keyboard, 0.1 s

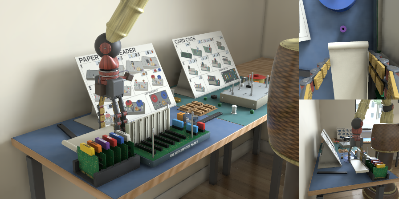R -131 471 1102, -1 100 0, 70 1 -71, 81. Base. Camera 538, 0 32 95, 100 1 0

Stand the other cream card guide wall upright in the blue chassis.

> x6
